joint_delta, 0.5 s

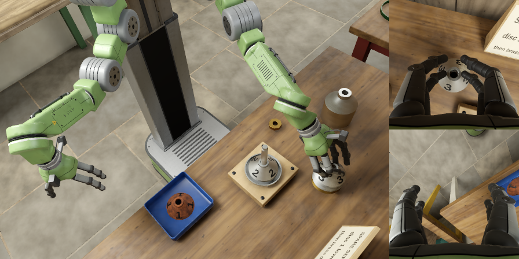R joints 59 -14 74 53 117 151 4, 299 -556 158, 0 0 -100, 59 81 0, 126, tips 18 -74 147, 18 74 147, -18 74 147, -18 -74 147. L joints -21 36 26 23 136 64 -63, 769 31 102, 63 15 -76, 24 -97 0, 23, tips 19 19 146, 18 -20 146, -18 -23 147, -18 23 147. Torso joints 768. Base. Camera 889 -471 943, -50 29 -81, 66 74 -14

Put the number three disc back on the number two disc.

Rt500500500i500500500m500500500r500500500 L500488520506499516487496t500499499i500504498m500507498r500493498 B500500500
